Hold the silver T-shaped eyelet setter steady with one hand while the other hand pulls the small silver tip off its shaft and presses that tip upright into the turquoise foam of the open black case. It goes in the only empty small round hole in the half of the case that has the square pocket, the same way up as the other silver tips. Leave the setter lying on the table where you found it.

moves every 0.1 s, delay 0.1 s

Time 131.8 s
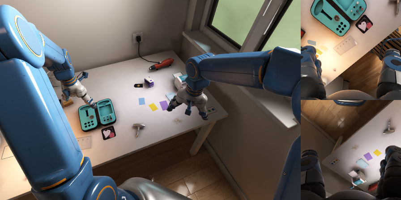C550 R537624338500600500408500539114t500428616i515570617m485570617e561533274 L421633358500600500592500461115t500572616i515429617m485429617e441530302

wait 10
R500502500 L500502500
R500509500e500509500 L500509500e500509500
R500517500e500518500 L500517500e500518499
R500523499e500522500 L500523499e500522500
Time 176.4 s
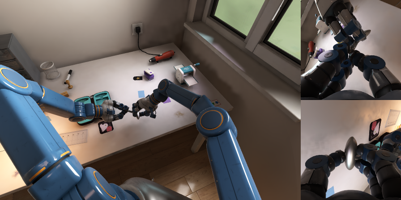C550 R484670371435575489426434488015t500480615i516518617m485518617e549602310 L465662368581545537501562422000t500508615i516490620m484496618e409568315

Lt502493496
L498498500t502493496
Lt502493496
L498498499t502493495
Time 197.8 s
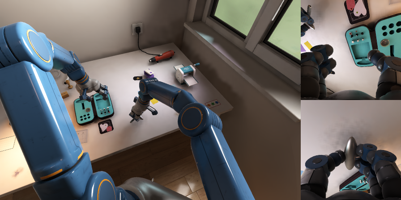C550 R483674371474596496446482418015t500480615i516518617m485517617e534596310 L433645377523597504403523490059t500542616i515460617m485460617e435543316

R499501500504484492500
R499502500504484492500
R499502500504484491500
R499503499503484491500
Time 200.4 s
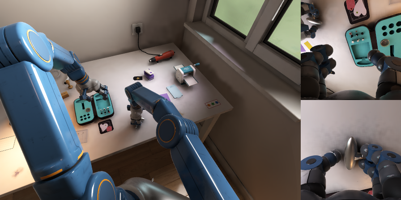C550 R482682370500600501487501401034t500470615i515527617m484527617e519603306 L433645377523597504403523490059t500542616i515460617m485460617e435543316

Rt500500501i500500501m500500501
R501498500t500506498i500494499m500494499
R501488500t500513496i500489497m500489497
R501477499t500515494i500487496m500487496
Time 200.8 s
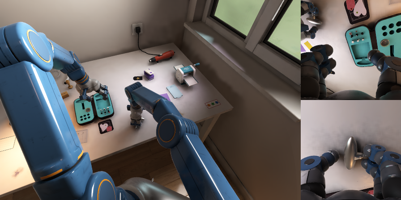C550 R482681370500600501487501401039t500469615i515530617m485530617e520603306 L433645377523597504403523490059t500542616i515460617m485460617e435543316

R501469495t500497502i500502502m500502502
R503465493m500506502
R504462492t500488504i500511503m500511503e517466501
R503465492t500487502i500513501m500513501
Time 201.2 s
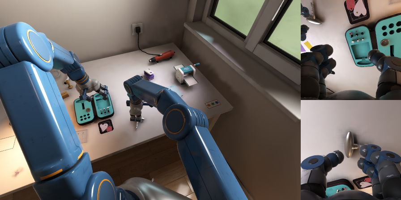C550 R483669369500600502487502401028t500474614i515525617m485525616e524590307 L433645377523597504403523490060t500542616i515460617m485460617e435543316

R501480495t500487500i500513500m500513500
hold
hold
R500500500m500503500
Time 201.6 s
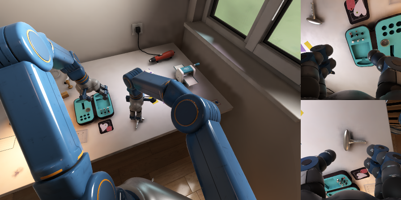C550 R484659367500600501487501401055t500460616i515538618m485538617e528582307 L433645377523597504403523490060t500542616i515460617m485460617e435543316

Rt500499500
hold
hold
hold
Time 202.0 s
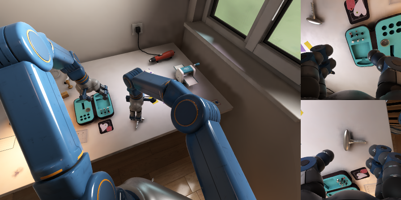C550 R484659367500600501487501401060t500458616i515540617m485540617e528582307 L433645377523597504403523490060t500542616i515460617m485460617e435543316

hold
hold
hold
hold
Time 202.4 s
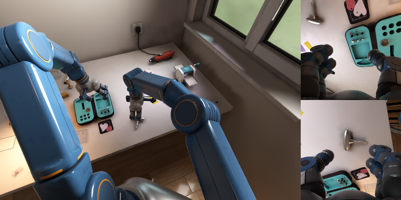C550 R484659367500600501487501401060t500458616i515540617m485541617e528582307 L433645377523597504403523490060t500542616i515460617m485460617e435543316

done
